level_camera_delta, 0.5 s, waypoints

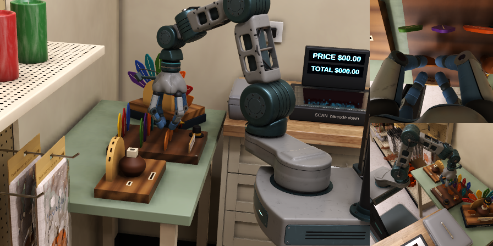R -27 621 1770, -2 100 -10, 81 7 58, 29, tips 0 -24 157, 24 0 157, 0 24 157, -24 0 157. Camera 721, 1 33 94, 100 -4 0

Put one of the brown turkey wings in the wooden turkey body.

R503529501501500500483t500510500i491500500m500491500r509500500
